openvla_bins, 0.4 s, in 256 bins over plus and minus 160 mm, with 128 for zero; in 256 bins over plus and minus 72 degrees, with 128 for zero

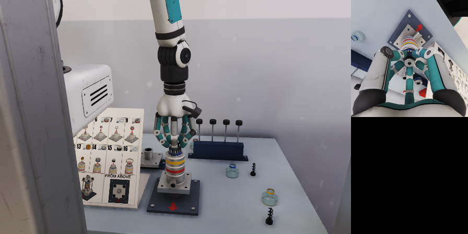R -2 73 779, 0 94 34, -94 -11 32, 31, tips 0 -23 146, 22 -8 147, 14 19 146, -14 19 147, -22 -7 146. Base. Camera 520, -1 -94 -34

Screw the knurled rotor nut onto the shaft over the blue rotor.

128 128 128 128 54 101 51 128 128 128 128 128 128 128 128 128 128 128 128 128 128 128 128 128 128
